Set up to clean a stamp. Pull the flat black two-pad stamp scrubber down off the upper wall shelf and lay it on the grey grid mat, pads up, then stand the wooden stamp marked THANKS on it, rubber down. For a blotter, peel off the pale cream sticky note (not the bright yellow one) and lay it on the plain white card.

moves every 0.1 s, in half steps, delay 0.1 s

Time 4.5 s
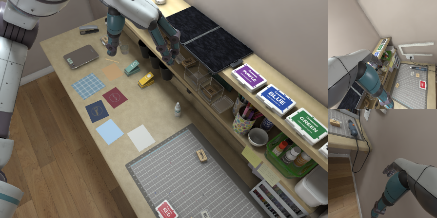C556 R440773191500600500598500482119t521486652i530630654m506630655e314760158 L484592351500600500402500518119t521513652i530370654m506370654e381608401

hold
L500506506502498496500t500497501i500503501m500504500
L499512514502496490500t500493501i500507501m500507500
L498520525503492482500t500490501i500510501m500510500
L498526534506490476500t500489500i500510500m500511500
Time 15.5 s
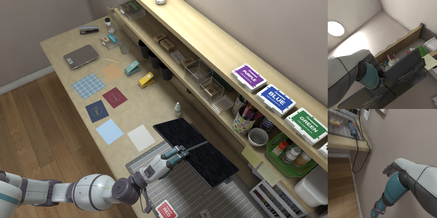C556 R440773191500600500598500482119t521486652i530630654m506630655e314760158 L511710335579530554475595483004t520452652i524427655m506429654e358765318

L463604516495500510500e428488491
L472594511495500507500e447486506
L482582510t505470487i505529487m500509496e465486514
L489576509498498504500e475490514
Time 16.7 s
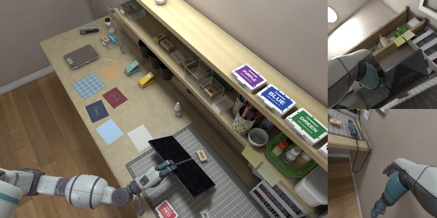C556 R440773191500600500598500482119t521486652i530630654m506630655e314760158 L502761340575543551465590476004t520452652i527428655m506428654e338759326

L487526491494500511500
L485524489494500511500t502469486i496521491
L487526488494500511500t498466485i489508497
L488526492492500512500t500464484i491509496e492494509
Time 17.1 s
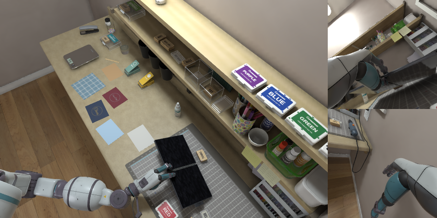C556 R440773191500600500598500482119t521486652i530630654m506630655e314760158 L499768338571550549459587472005t524456654i538433653m506428654e336759323

L489524494494500511500i497518493m500508496e494492518
L490524495494500511500i498520491e495496510
L492526494494500511500e495500497
L493524495494500511500e496500495
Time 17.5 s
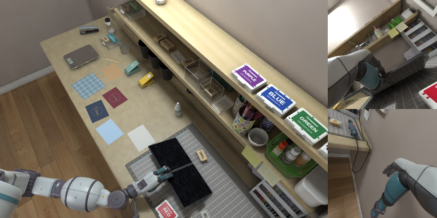C556 R440773191500600500598500482119t521486652i530630654m506630655e314760158 L497774336568557546453582468005t521456653i531431654m505429653e334758324

L493522495494498511500t504465485m501506498e498496507
L493522495494498511500e500494518
L496516498494500508500e502496517
Le499498508
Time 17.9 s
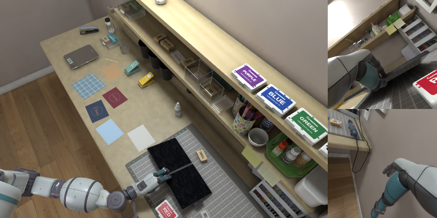C556 R440773191500600500598500482119t521486652i530630654m506630655e314760158 L495778335565562545449579466008t520457654i529430654m505428654e334757326

hold
L500504500
Lt503472489i500515494m501507497
L503508503491498511500t501490497i500505498m500502499
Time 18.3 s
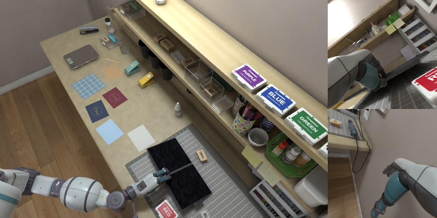C556 R440773191500600500598500482119t521486652i530630654m506630655e314760158 L495778335565561545449579466008t521457654i529430654m505428654e333757326

L505510506486498517500t500501500i499500500m500499500
L505510506483500523500i500499501
L504508505483500526500t500498499i500499500m500499500
L501506502483500526500t500497499m500499500
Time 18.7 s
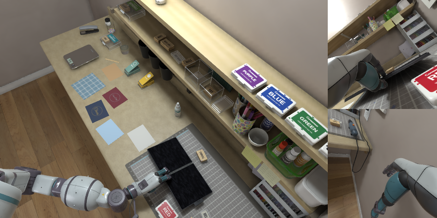C556 R440773191500600500598500482119t521486652i530630654m506630655e314760158 L495781336559569541443572461015t520462655i529428654m505426654e335757327

L500504500483500526500t500498499i500498500m500498500
L500504500483500523500t501501498i500493500m500494500
L500504500484500522500t501503498i500488500m501489500
L500504500486498520500t502507498i500484500m501486500
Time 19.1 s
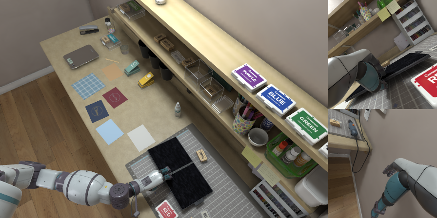C556 R440773191500600500598500482119t521486652i530630654m506630655e314760158 L495782335547582532432557454022t520465654i529424654m504422654e339756334

L499500498487500519500t501510499m501489500
L499500498487500516500t500510500i500490500m501491500
L497498500487500516500t500510500i500492500m500491500e523492530
L497498500489500518500t500513501i500490500m500490500
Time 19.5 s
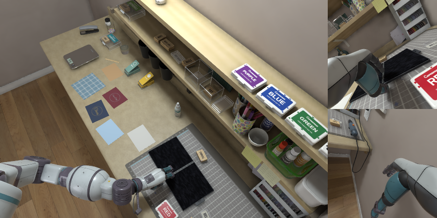C556 R440773191500600500598500482119t521486652i530630654m506630655e314760158 L494783335534591523425541448047t521474652i529407654m506406654e345755341

L499492498490500516500t500517500i500490500m500490500
L499474498491500513500t500520500i500489500m500489500
L503456500491500513500t500512500
L522440516489502515500t500502500i500497500m500497500e559486544
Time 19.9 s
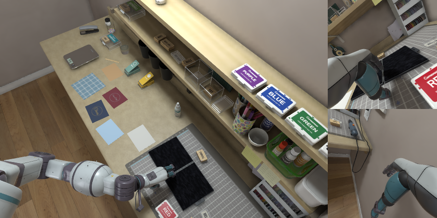C556 R440773191500600500598500482119t521486652i530630654m506630655e314761158 L493781334525595517421531446076t521491653i530395654m506394654e349754344

L546440532489506518500t500497500
L577462552490510516500t500496500
L600488567493514514500
L609500575495514512500
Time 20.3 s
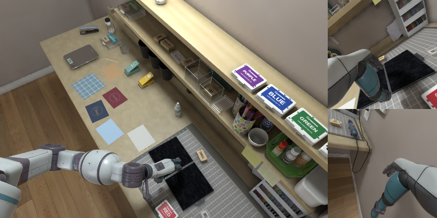C556 R440773191500600500598500482119t521486652i530630654m506630655e314760158 L504771341514599509416516449081t521493653i530392654m506391654e370749356

L611500576494514511500
L609500575492514509500
L608500573494514508500e599454538
L597502567495514507500
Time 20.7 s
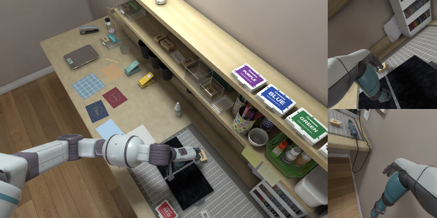C556 R440773191500600500598500482119t521486652i530630654m506630655e314760158 L524772354506600504410507457080t521492653i530392654m506391654e387743363

L581502557495512507500
L559502541495508504500
L540500528498504501500
L520502514
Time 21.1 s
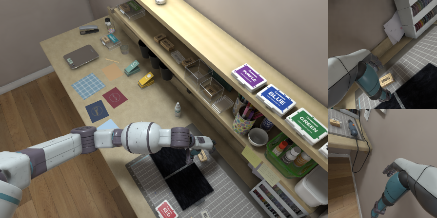C556 R440773191500600500598500482119t521486652i530630654m506630655e314761158 L541772365500600500407500464080t521492653i530392654m506391654e404735367

hold
hold
hold
L498520501500498500500t500495500i500504500m500504500
